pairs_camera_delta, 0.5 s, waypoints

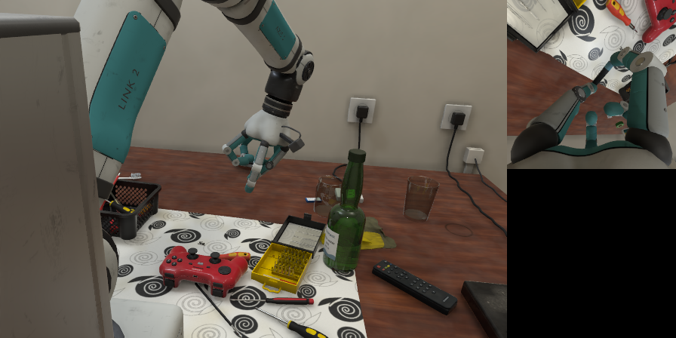R -3 17 843, -32 89 32, -88 -40 26, 21, tips 0 2 145, 54 -18 147, 16 22 108, -16 22 108, -26 -8 108. Camera 466, 5 -93 -38

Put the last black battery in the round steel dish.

position x=+4 y=-27 z=+66 rotation rx=-0.2 ry=+18.4 rz=+11.9 grip=-1 thumb thumb_x=-3 thumb_y=-2 thumb_z=+1 index index_x=-12 index_y=+4 index_z=-1 middle middle_x=+0 middle_y=+0 middle_z=+0 ring ring_x=+0 ring_y=+0 ring_z=+0 little little_x=+0 little_y=+0 little_z=+0
